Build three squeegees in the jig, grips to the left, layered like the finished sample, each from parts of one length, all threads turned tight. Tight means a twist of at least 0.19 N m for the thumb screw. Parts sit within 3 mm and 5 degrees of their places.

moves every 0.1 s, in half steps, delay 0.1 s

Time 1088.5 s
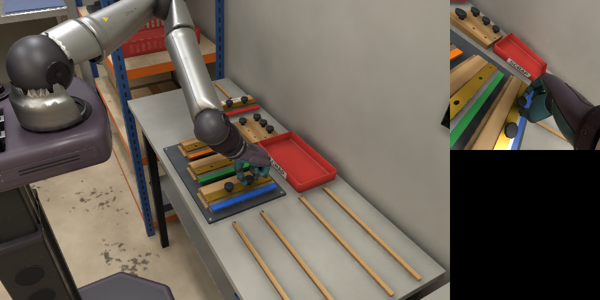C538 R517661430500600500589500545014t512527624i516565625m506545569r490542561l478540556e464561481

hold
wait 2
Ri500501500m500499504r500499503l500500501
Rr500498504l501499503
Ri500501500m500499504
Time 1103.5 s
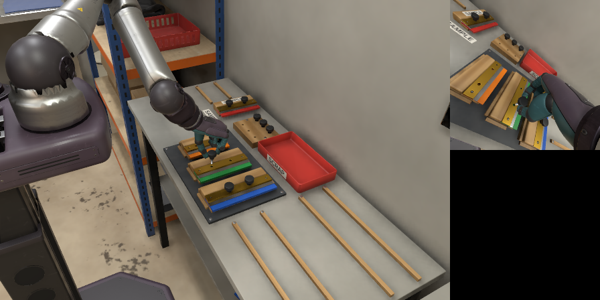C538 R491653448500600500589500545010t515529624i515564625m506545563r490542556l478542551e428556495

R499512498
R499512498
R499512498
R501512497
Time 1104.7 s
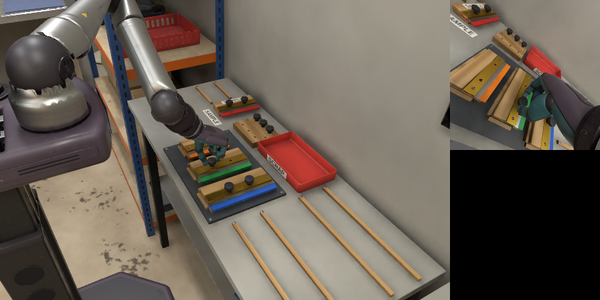C538 R491659448500600500589500545011t515529624i515564625m506545563r490542556l478542551e430562496

Rt500500499i500500499m500500502l500500501
Rt500495500i501505500m500500503r500499502l500499502
Rt496496500i504504500r500499502
Rt490500500i509501500m500500502r500499503l501499502
Rt485505500i513496500m500500502l501500502
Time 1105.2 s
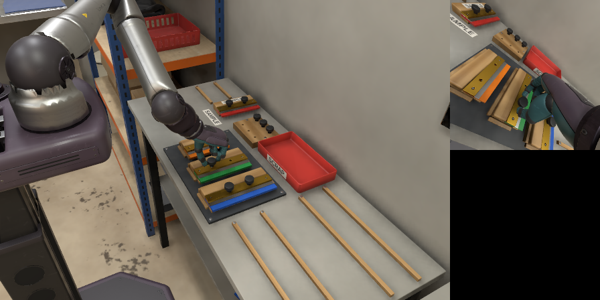C538 R491660449500600500589500545016t513525624i518568625m506545565r490541558l478541552e430562496

Rt486508500i512493500r500500502
Rt494509500i506492500m500500502
Rt503511500i498490499r500500501l500500501
Rt510512499i494488497
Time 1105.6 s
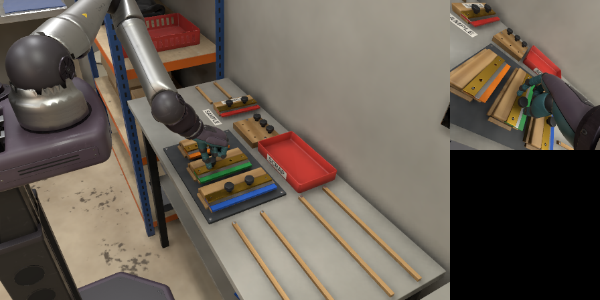C538 R491660449500600500589500545005t499533624i531560625m506545568r490541561l479541554e430562496

Rt512508499i494490497r500500501
Ri495492497m500500501
Rt512507499i495492497
Rt512508498i494492496
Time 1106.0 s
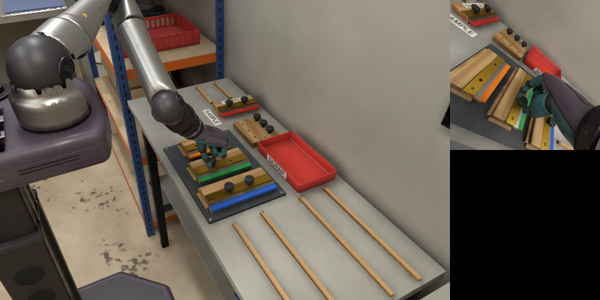C538 R491660448500600500589500545003t502533624i527558625m506545569r490541562l478541555e430562496

Rt513509497i494492496l500500501
Rt513510497i493492496
Rt513512496i494491496r500500501
Rt511513496i494490496
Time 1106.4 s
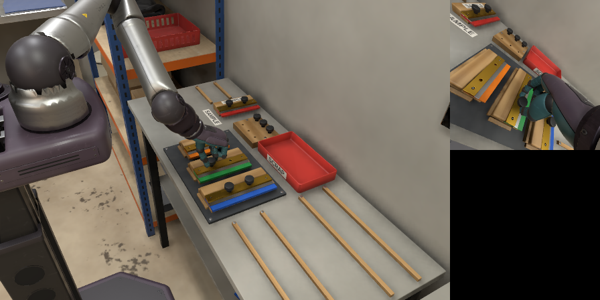C538 R491660449500600500589500545009t509529625i521562625m506545569r490541562l478541556e430562496

Rt510514496
Rt504501500i497501500
Rt502499500i499503501
Rt501496499i499505500
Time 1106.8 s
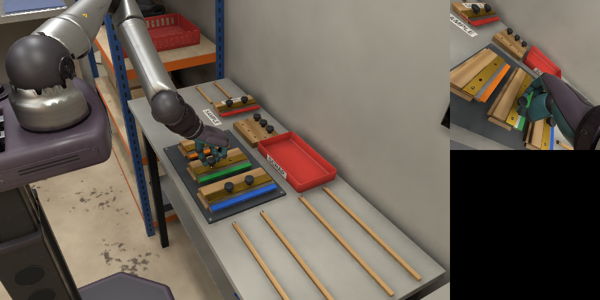C538 R491660448500600500589500545012t515527625i515564625m506545569r490541562l478541556e430563496

Rt499497500i501504500
Rt493499500i507502500
Rt486503500i513497500
Rt485508500i515493500
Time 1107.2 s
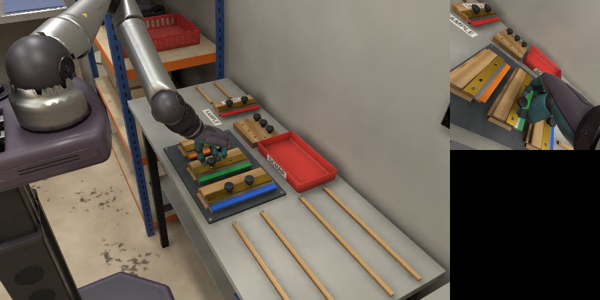C538 R491660449500600500589500545017t512524625i519568626m506545569r490541562l478541556e430562496

Rt490509500i510492500
Rt499510500i502491499
Rt507512499i495488497
Rt510513498i492487496
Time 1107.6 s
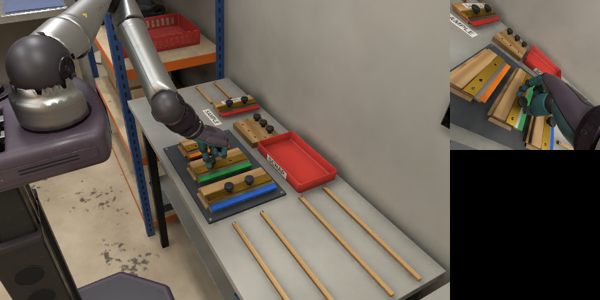C538 R491660449500600500589500545003t500534625i530558625m506545569r490541562l478541556e430562496

Rt511508499i494492497
Rt511507499
Rt512507499i495493497
Rt512509497i494492496
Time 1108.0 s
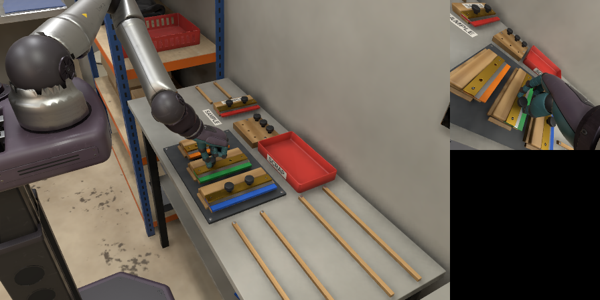C538 R491660448500600500589500545003t503533625i527558625m506545569r490541562l478541556e430562496

Rt513509497i493492496
Rt513511496i494491496
Rt512512496i494490496
Rt511514496
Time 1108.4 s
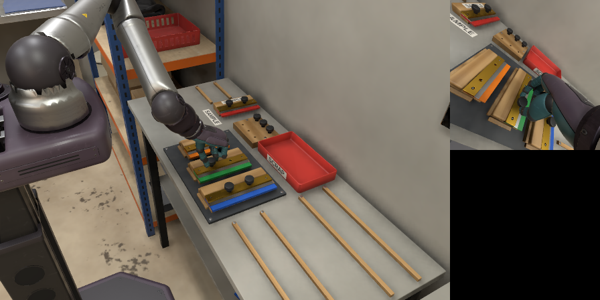C538 R491660448500600500589500545010t509529625i520562625m506545569r490541562l478541556e430562496

hold
Rt504500499i498502500
Rt503497499i499505500
Rt502496500i499505500
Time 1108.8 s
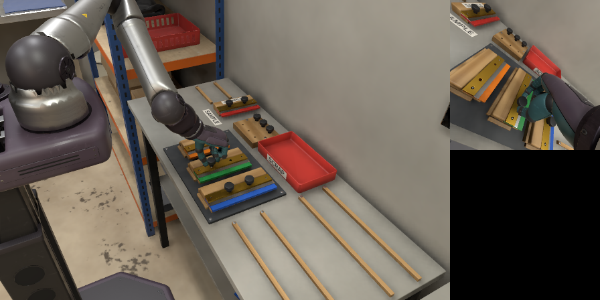C538 R491660448500600500589500545012t515527625i515564625m506545569r490541562l478541556e430563496

Rt496498500i504503500
Rt488501500i510499500
Rt484506500i515495500
Rt486508500i513493500
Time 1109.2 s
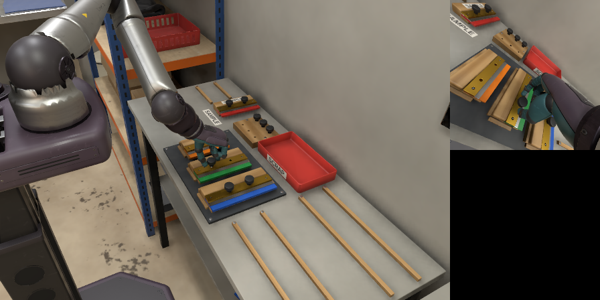C538 R491660449500600500589500545016t509525624i522567625m506545569r490541562l478541556e430562496

Rt495509500i505492499
Rt504512499i497489498
Rt510513499i493487497
Rt511508500i494491498
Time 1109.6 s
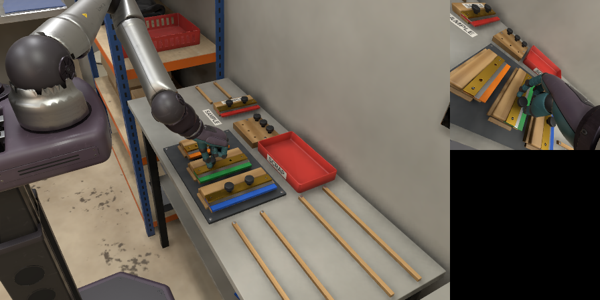C538 R491660448500600500589500545002t501535624i529557625m506545569r490541562l478541556e430562496

Rt511507499
Rt511508499i494492497
Rt512508498i494492496
Rt513509497i494492496
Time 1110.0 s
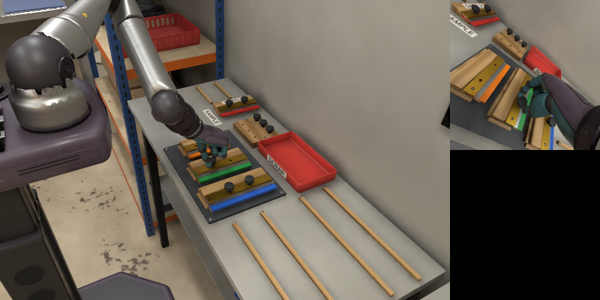C538 R491660449500600500589500545004t503533625i526559626m506545569r490541562l478541556e430562496

Rt513510497i494491496
Rt513512496i494490496
R499500498t512513496i495489496
hold
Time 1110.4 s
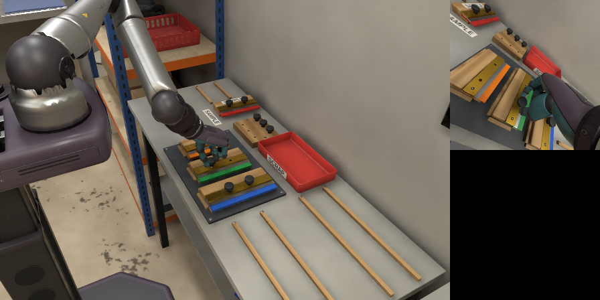C538 R491660448500600500589500545010t510529625i518562625m506545569r490541562l478541556e430562496

Rt505500500i498501500
Rt503498499i499504500
Rt502496499i499506500
Rt499498500i502504500
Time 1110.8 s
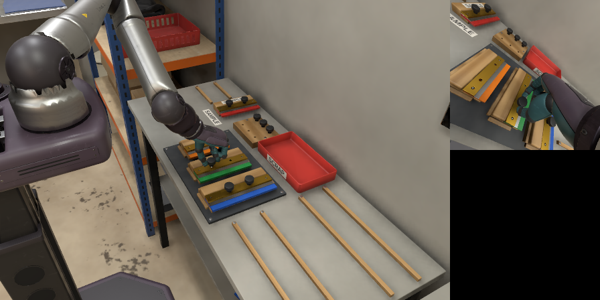C538 R491660449500600500589500545014t515526625i515565625m506545569r490541562l478541556e430562496

Rt492500500i508501500
Rt485504500i513496500
Rt484508500i514493500
Rt491509500i508492500
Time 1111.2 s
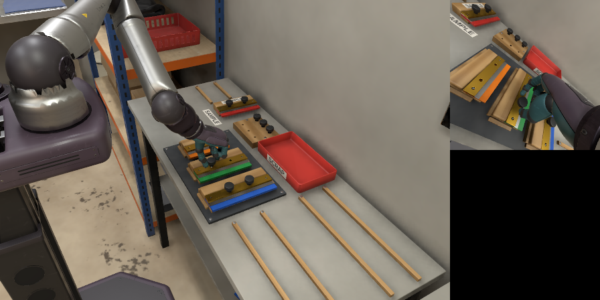C538 R491660449500600500589500545014t505526624i526566626m506545569r490541562l478541556e430562496

Rt501511500i500490499
Rt509512499i494488497
Rt510512498i493488496
Rt511508499i495492497
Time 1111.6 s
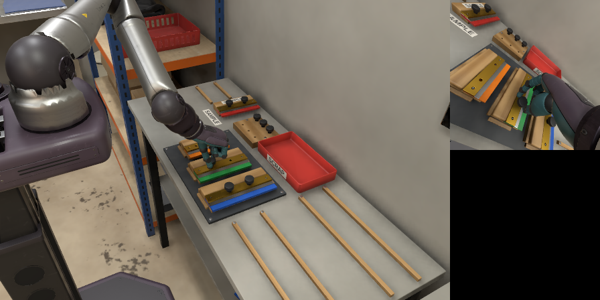C538 R491660448500600500589500545001t501535625i529557625m506545569r490541562l478541556e430562496

Ri495492497
Rt512507499i494492497
Rt513508498i494492496
Rt513509497i493492496
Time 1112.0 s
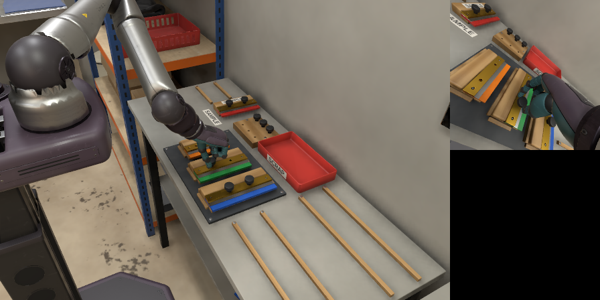C538 R491660449500600500589500545005t503532625i526559626m506545569r490541562l478541556e430562496

Rt514511497i494491496
Rt512512496i494490496
Rt511514496
hold
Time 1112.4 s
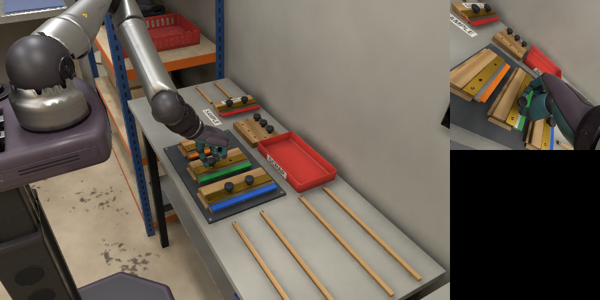C538 R491660448500600500589500545010t512528625i517563625m506545569r490541562l478541556e430562496

Rt504499499i499503500
Rt503496499i499505500
Rt501496499i500505500
Rt494498500i505503500
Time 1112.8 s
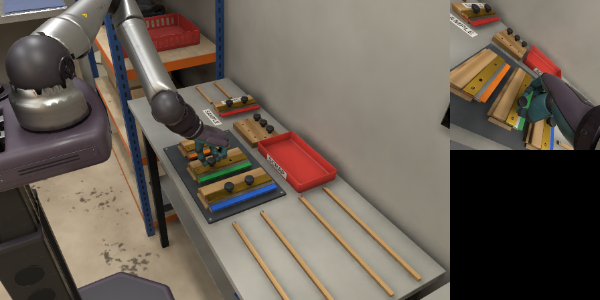C538 R491660449500600500589500545015t516526624i515566625m506545569r490541562l478541556e430563496

Rt487502500i512498500
R499500496t484507500i515494500
Rt488509500i511492500
Rt497510500i503491499
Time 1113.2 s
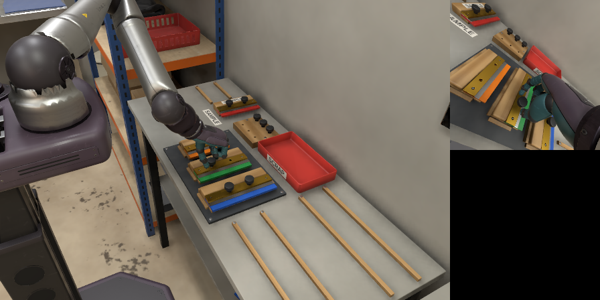C538 R491660449500600500589500545012t502528624i529564626m506545569r490541562l478541556e430562496

Rt506512500i496489498
Rt510513499i493487497
Rt511507499i494491497
Rt511507499
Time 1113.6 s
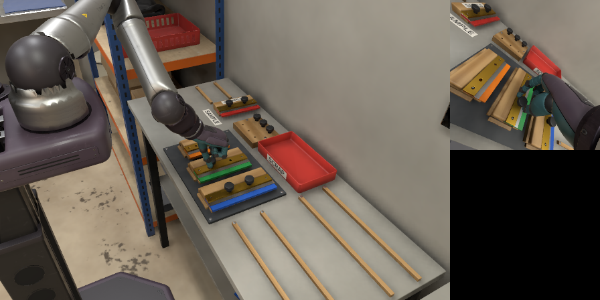C538 R491660448500600500589500545001t501535625i529557625m506545569r490541562l478541556e430563496

Ri494492496
Rt512508498i494492496
Rt512509497i493492496
Rt513510497i493491496
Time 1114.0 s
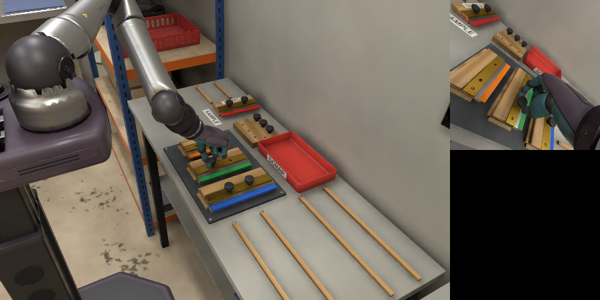C538 R491660448500600500589500545006t505532625i525560625m506545569r490541562l478541556e430563496

Rt513511496i494490496
Ri496489496
Rt510514496
Rt504500500i498501500
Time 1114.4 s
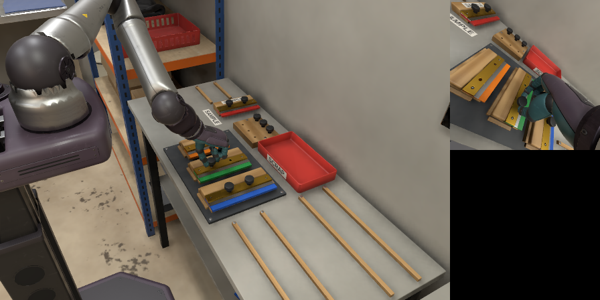C538 R491660448500600500589500545010t513529625i517563625m506545569r490541562l478541556e430563496

Rt503497500i498504500
Rt502496500i498505500
Rt498497500i503504500
Rt490500500i509500500
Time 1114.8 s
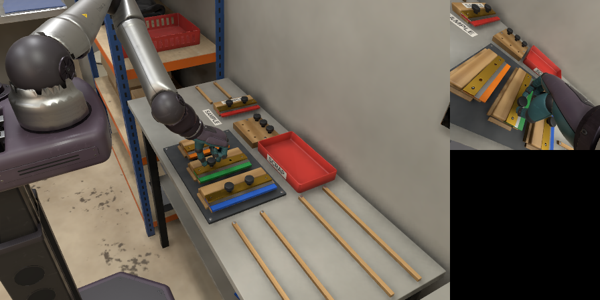C538 R491660449500600500589500545016t516525625i515567625m506545569r490541562l478541556e430563496

Rt484505500i514495500
Rt485508500i514492500
Rt493509499i507492499
Rt503511499i499490498
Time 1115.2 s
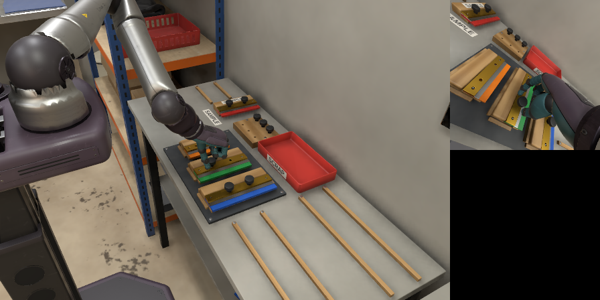C538 R491660448500600500589500545009t499529625i531563626m506545569r490541562l478541556e430563496

Rt509513498i493488497
Rt511508500
Rt511507499
Rt511507499i494492497
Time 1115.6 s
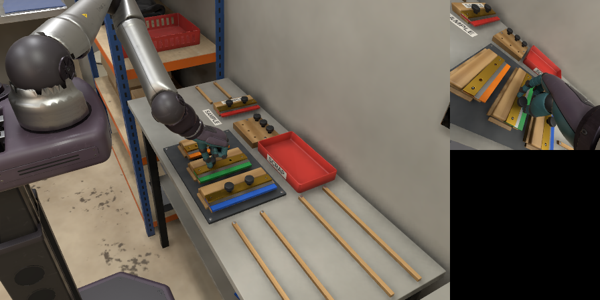C538 R491660448500600500589500545002t502535625i528558625m506545569r490541562l478541556e430563496

Rt512508498
Rt512508498i493492496
Rt513510497i494491496
Rt513511497i494490496
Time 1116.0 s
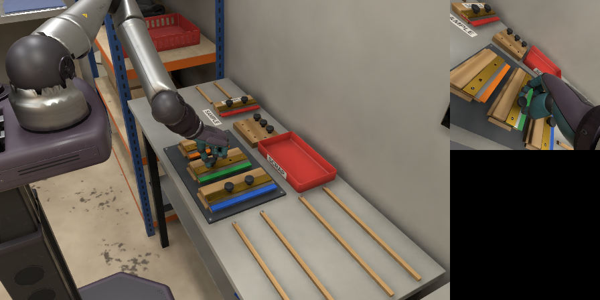C538 R491660448500600500589500545007t506531625i524561626m506545569r490541562l478541556e430563496

Rt512512496i495489496
hold
Rt506500499i497501500
Rt504498500i498503500
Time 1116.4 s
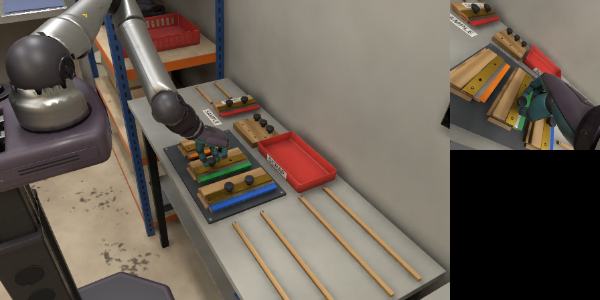C538 R491660448500600500589500545011t514528625i516563625m506545569r490541562l478541556e430563496

Rt503496500i498505500
Rt499497500i500504500
Rt493499500i507502500
Rt486503500i513497500
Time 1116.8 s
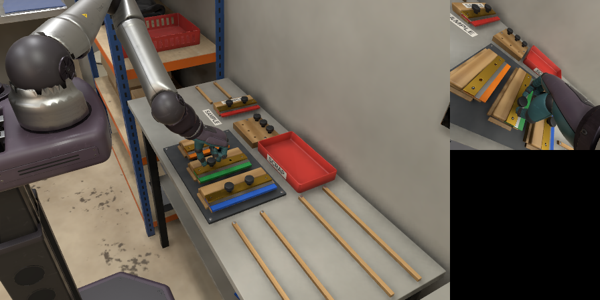C538 R491660449500600500589500545017t515524625i515568626m506545569r490541562l478541556e430563496

Rt484507500i515493500
Rt489509499i509492499
Rt499510499i502491498
Rt507512499i495489497
